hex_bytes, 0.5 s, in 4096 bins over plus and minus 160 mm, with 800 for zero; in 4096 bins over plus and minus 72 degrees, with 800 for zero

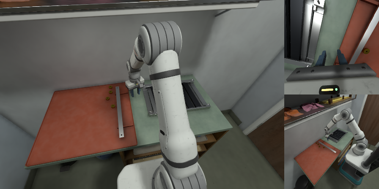R -44 618 588, 0 100 0, -85 0 -53, 37. Base. Camera 1519, 0 73 69, 100 0 0

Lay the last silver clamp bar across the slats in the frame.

843C9F85D7FE7F99EFAAE800800800
